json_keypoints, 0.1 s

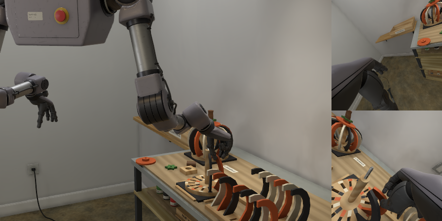R 360 -440 180, 8 -5 -100, 74 -67 9, 15, tips 15 32 125, 22 61 126, 5 62 125, -11 40 65, -27 38 58. L 372 325 259, 0 0 -100, -100 0 0, 96, tips 15 12 123, 26 -105 124, 5 -106 125, -16 -106 122, -40 -102 103. Base. Camera -1172 -693 697, 93 28 -21, 29 -96 0
{"right": {"points": [350.2, -433.4, 299.7, 346.8, -428.3, 178.6, 372.5, -451.4, 181.9], "thumb": [14.7, 31.9, 124.7], "index": [21.7, 61.4, 125.6], "middle": [5.0, 61.8, 125.5], "ring": [-11.3, 40.0, 64.6], "little": [-27.1, 37.9, 58.2]}, "left": {"points": [372.2, 324.5, 379.4, 314.1, 324.5, 259.4, 430.1, 324.5, 259.4], "thumb": [15.0, 12.0, 123.1], "index": [25.9, -105.4, 124.4], "middle": [5.0, -106.2, 125.3], "ring": [-16.1, -106.3, 121.7], "little": [-39.7, -102.0, 103.2]}, "base": [0.0, 0.0, 0.000]}

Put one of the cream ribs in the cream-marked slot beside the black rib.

{"right": {"points": [343.0, -442.1, 312.7, 339.3, -435.3, 191.5, 363.7, -463.9, 195.0], "thumb": [14.7, 30.3, 124.7], "index": [21.7, 63.5, 125.6], "middle": [5.0, 63.0, 125.3], "ring": [-11.4, 40.3, 65.7], "little": [-27.4, 37.8, 58.8]}, "left": {"points": [372.0, 324.2, 379.3, 314.0, 324.2, 259.3, 430.0, 324.2, 259.2]}, "base": [0.1, 0.0, 0.000]}
